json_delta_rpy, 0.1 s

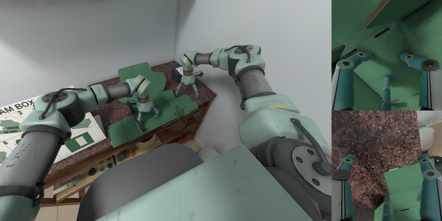R 576 -424 860, -4 -15 -99, -75 66 -7, 142, tips 0 -82 147, 72 41 147, -71 42 146. L 500 -92 837, -1 0 -100, 100 8 -1, 73, tips 0 44 146, 39 -22 147, -38 -22 146. Base. Head -24 51. Camera 92 -33 1395, 57 -25 -78, -41 -91 0

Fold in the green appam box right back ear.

{"right": {"position": {"x": 11.9, "y": 3.0, "z": -1.5}, "rotation": {"roll": 0.5, "pitch": 0.0, "yaw": 0.0}}, "left": {"grip": 0.55}}
